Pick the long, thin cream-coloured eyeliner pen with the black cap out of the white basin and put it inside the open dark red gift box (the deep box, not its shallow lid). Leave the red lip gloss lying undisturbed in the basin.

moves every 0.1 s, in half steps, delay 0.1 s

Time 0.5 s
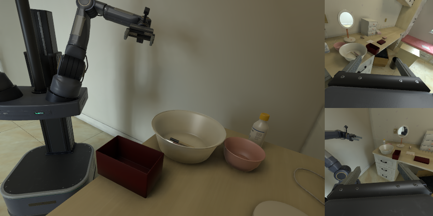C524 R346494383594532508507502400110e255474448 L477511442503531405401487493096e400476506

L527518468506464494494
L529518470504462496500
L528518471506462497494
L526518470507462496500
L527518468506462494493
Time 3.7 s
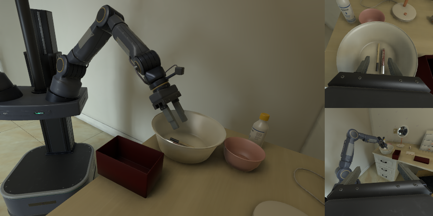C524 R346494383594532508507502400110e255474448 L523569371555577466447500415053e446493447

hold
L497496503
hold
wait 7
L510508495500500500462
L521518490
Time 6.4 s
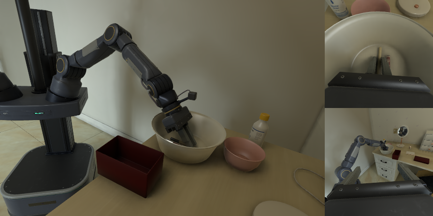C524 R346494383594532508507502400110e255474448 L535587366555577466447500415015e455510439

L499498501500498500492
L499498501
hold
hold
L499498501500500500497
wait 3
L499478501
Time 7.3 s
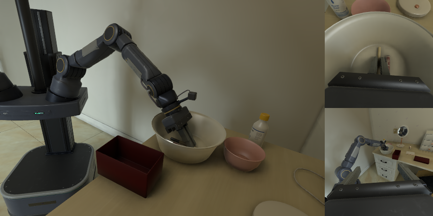C524 R346494383594532508507502400110e255474448 L535587366555577466447500415009e455510439

L499456501
L494430500
L490416496500502500500
L474410481500504500500
L455420466500504500500
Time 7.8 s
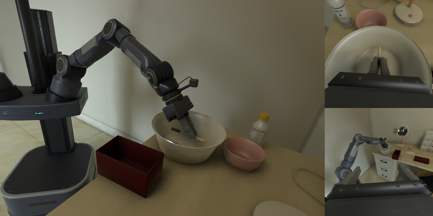C524 R346494383594532508507502400110e255474448 L534576365555577466447500415009e453505441

L435446449500506500500
L423470438500506500500e465476473
L418490433500506500500
L416496431
L416500431500504500500
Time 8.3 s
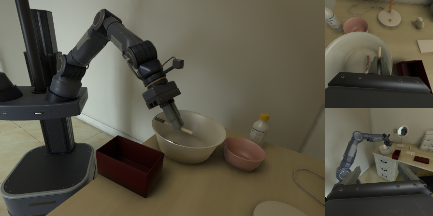C524 R346494383594532508507502400110e255474448 L517562351553577463443500418009e445498437

L419500434500506500500
L425500440499506501500
L432498447500504500500
L449498460499504499500
L468498475
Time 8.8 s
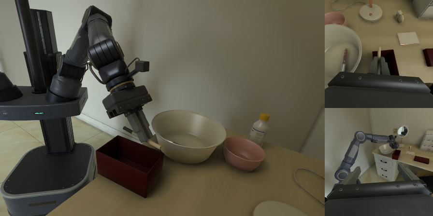C524 R346494383594532508507502400110e255474448 L496562334551577461439500421009e438497427

L483500489
L493498496
L497498500
hold
hold
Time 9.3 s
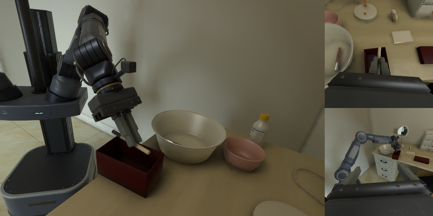C524 R345494383594532508507502400110e255474448 L491562330551576460438500421009e436497425

hold
hold
hold
L500498503
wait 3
L503512503503500506500
L503528503507500510500
L503542503512500514500
L501546501513500515500
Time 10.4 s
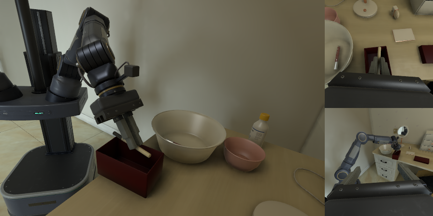C524 R345494383595532508507502400110e255474448 L492564330549579462439500421009e438500424

L503550503512500517500
L500550500513500518500
L500544500512500517500
L500538500509500511500
L500528500506500506500
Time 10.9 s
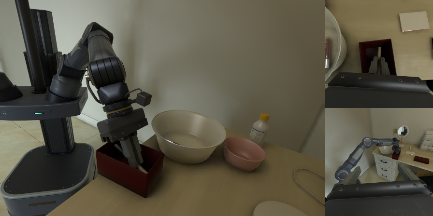C524 R345494383594532508507502400110e255474448 L492579330534590473439500421009e442512417

L499520501
L497516503
L496516504
L497516503
L497516503500500500512
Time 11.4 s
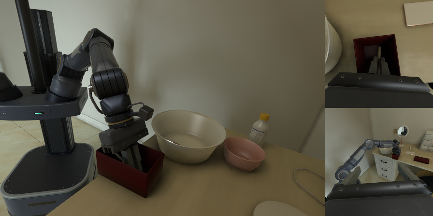C524 R345494383594532508507502400110e255474448 L492585330532591475438500421009e443516415

hold
L500502503
hold
hold
hold
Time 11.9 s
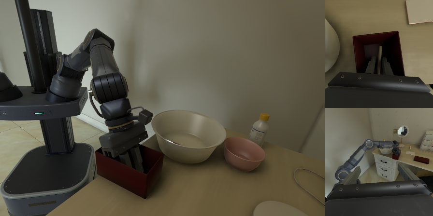C524 R345494383594532508507502400110e255474448 L492587330532591475439500421021e443516415

hold
hold
L496480502
L494460500497500497500
L497436500491500492500
L496422504487500485500e480440527
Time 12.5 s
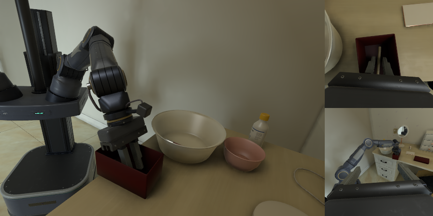C524 R345494383594532508507502400110e255474448 L492582330534590474438500421021e443514416

L493408507484500479500
L486406512481500479540
L477412525480500481540
L467420538478500485540
L463432539481500491540
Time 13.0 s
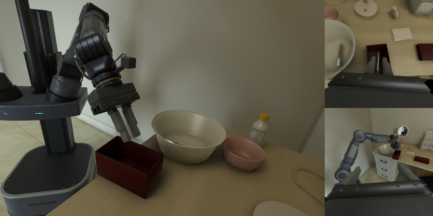C524 R345494383594532508507502400110e255474448 L488559334549577459438497421022e436495428

L466444536484498493540
L472462526489498495527
L482472519493500496500
L492486512
L497496506
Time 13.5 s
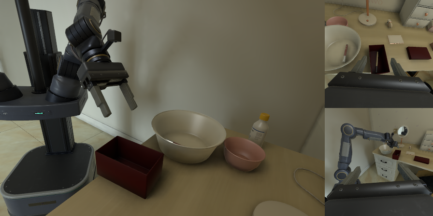C524 R345494383594532508507502400110e255474448 L481547341553569451438492422070e429483442

L499498501
hold
hold
hold
hold
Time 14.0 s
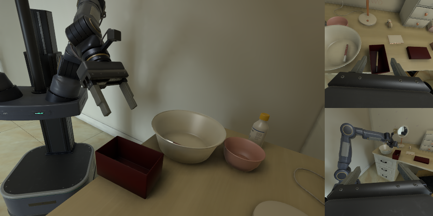C524 R345494383594532508507502400110e255474448 L481547342553569451438492422070e429482442

hold
hold
hold
hold
hold
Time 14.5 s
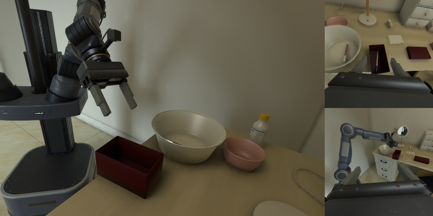C524 R345494383594532508507502400110e255474448 L481547342553569451438492422070e429482442

done
